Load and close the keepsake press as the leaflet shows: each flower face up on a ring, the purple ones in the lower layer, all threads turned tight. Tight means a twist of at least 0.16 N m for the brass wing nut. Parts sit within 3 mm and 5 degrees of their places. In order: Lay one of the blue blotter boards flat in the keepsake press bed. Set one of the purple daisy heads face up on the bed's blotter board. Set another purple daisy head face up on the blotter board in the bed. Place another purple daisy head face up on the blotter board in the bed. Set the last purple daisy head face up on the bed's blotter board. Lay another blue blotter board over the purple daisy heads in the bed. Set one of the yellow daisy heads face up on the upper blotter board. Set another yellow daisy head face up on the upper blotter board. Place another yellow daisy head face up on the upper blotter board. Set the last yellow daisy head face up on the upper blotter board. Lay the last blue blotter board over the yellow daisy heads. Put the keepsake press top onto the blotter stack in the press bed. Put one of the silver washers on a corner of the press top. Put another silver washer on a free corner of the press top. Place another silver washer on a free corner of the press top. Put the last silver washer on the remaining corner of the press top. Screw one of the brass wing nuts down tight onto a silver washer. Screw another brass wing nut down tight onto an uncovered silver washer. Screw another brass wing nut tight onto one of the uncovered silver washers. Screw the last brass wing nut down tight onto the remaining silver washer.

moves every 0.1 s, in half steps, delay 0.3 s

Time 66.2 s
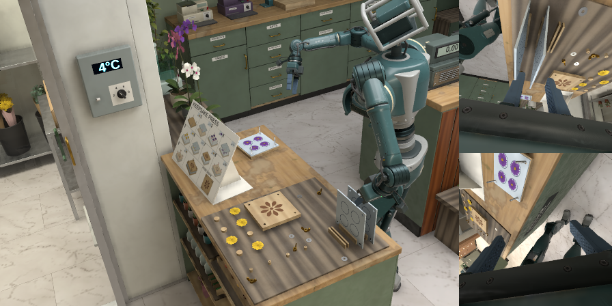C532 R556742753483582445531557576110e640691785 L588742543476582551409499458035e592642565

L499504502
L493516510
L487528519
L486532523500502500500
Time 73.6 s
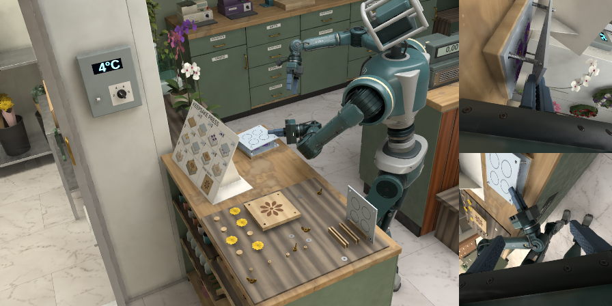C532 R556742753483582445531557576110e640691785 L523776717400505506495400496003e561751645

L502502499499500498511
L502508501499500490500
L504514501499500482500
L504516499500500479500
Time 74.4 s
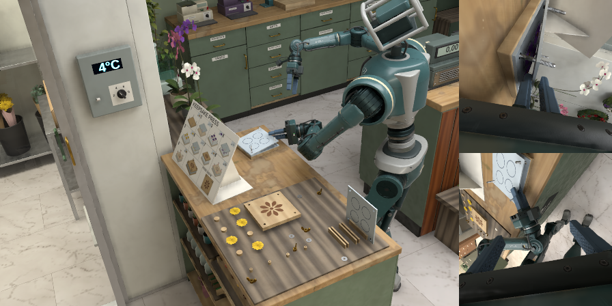C532 R556742753483582445531557576110e640691785 L524779717402516507483401497014e562752643

hold
L522500498
L546498495
L559496495499500498500
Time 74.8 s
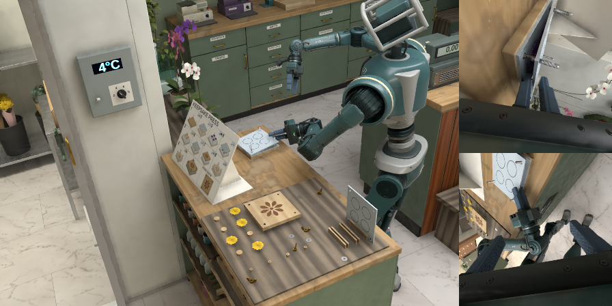C532 R556742753483582445531557576110e640691785 L524780718403522507478402498014e562752643

L555494490499502496538
L532492459496510495500e483502457
L505492424493518496500e455490411
L487490400491524496500e444478379
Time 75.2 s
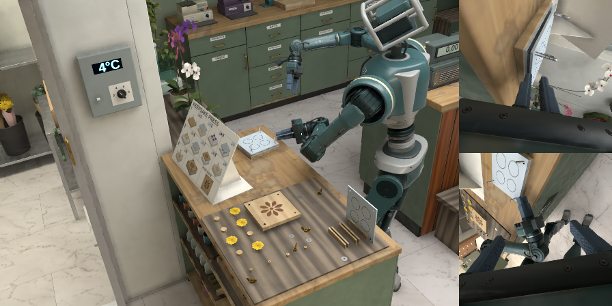C532 R556742753483582445531557576110e640691785 L534780717403523507477403498014e564754643

L478490390489526497500e447462361
L473488387487528498500e453444353
L471488386487528498500e463426352
L469488386486528496500e476406353
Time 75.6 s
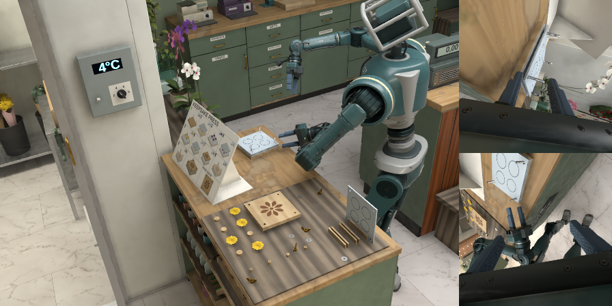C532 R555742753483582445531557576110e640691785 L536777699406527520474404507048e557752626

L469488386484526496500
L469488386482526497500
L467488387482526497500
L462488386480526497500
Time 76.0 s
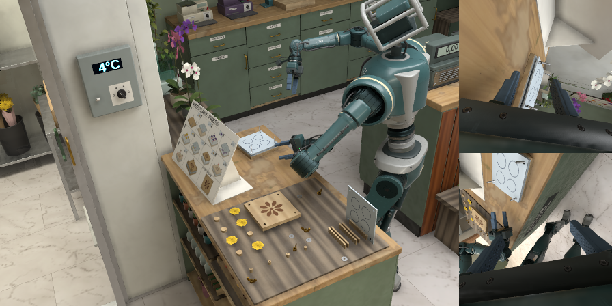C532 R555742753483582445531557576110e640691785 L529774674413532537475406523052e549736593

L460488385478526496500
L460488387476524495500
L459490387473524493500
L458492385471524492500
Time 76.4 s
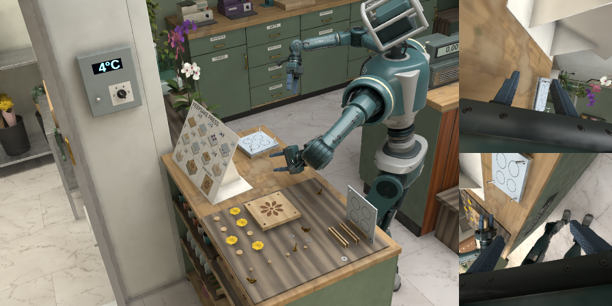C532 R556742753483582445531557576110e640691785 L522771649423541549479411541052e556708565

L458492385470522490500
L460496385467522487500
L460498385464522483500
L463502382461520480500
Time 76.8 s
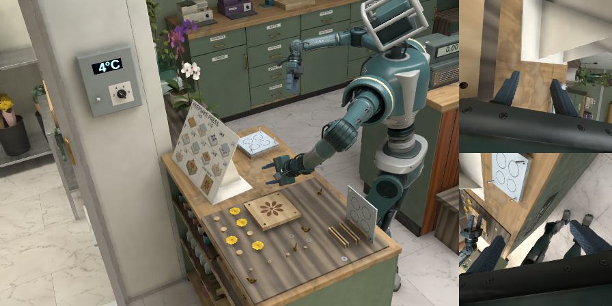C532 R556742753483582445531557576110e640691785 L513769624435555552485424563052e571684553

L469506382462520478500
L476510382462520476500
L482512382463518473500
L489514384465516473500
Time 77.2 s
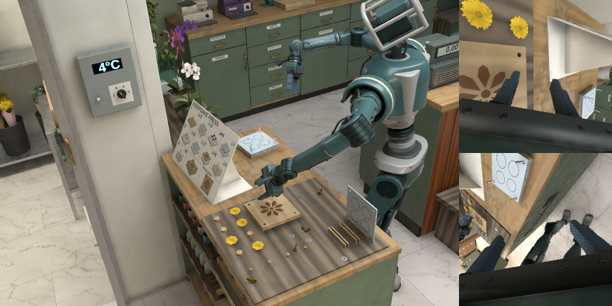C532 R556742753483582445531557576110e640691785 L505769598451577542488447584052e582679549

L493516385464516471500
L500518385466518468500
L506520386468516468500
L509528402473514472500
